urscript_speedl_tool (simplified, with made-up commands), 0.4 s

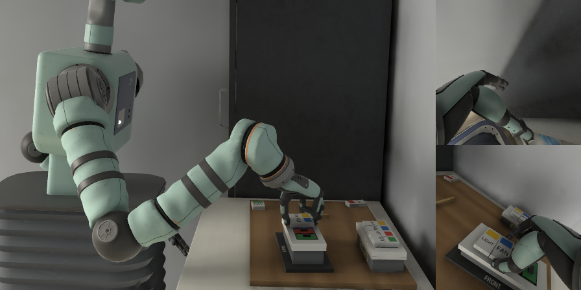R 161 370 1123, 2 95 31, 100 -2 1, 26, tips 13 12 104, 13 63 105, 5 38 53. L -104 628 1660, 59 51 -62, -34 -54 -77, 81, tips 13 10 103, 18 -89 104, 3 -89 105. Base. Camera 1301, 0 20 98, 100 0 0

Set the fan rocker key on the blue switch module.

right: speedl(in_tool([-0.003, -0.001, 0.008, 0.00, 0.00, 0.00]), a=5)
right: rq_move(222)
right: set_thumb([0.000, 0.000, 0.000])
right: set_index([0.000, -0.003, 0.000])
right: set_middle([0.000, 0.000, 0.000])
left: speedl(in_tool([0.000, 0.000, -0.001, 0.00, 0.00, 0.00]), a=5)
left: rq_move(0)
left: set_thumb([0.000, 0.000, 0.000])
left: set_index([0.000, 0.000, 0.000])
left: set_middle([0.000, 0.000, 0.000])
set_base([0.000, 0.000, 0.000])
